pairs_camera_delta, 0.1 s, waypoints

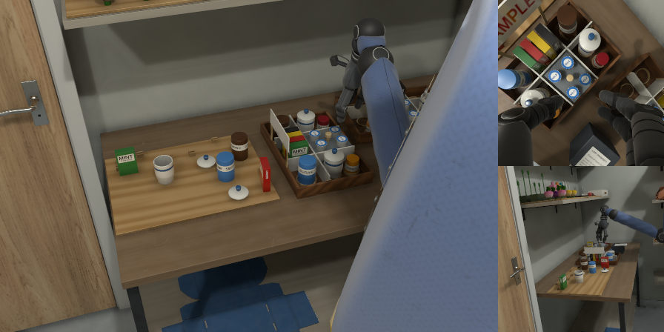R 292 -169 1558, -7 67 74, 55 -59 59, 61, tips 0 -43 177, 15 41 178, -15 41 178. Base. Camera 1021, -2 -78 -63

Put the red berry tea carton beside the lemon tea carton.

position x=-23 y=+7 z=-13 rotation rx=+0.6 ry=-4.4 rz=-3.2 grip=+1 thumb thumb_x=+0 thumb_y=+1 thumb_z=+0 index index_x=+0 index_y=+0 index_z=+0 middle middle_x=+0 middle_y=+0 middle_z=+0 | base forward=+0 left=+0 turn_left=+0.0
